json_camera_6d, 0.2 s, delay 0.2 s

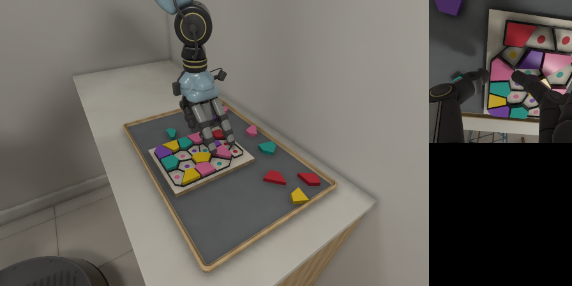R -52 -48 669, -2 78 62, 59 51 -62, 36, tips 0 -30 176, 30 120 161, 0 29 178, -30 119 161. Camera 444, 2 -79 -62
{"arm": {"position": [-0.052, -0.048, 0.669], "rotation": [0.804, -0.356, 0.477, 0.595, 0.508, -0.623], "gripper": 0.036, "thumb": [0.000, -0.030, 0.176], "index": [0.030, 0.120, 0.161], "middle": [0.000, 0.029, 0.178], "ring": [-0.030, 0.119, 0.161]}}

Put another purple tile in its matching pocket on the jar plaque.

{"arm": {"position": [-0.051, -0.107, 0.727], "rotation": [0.399, -0.561, 0.726, 0.917, 0.263, -0.301], "gripper": 0.038, "thumb": [0.000, -0.031, 0.176], "index": [0.030, 0.124, 0.157], "middle": [0.000, 0.030, 0.178], "ring": [-0.030, 0.125, 0.156]}}
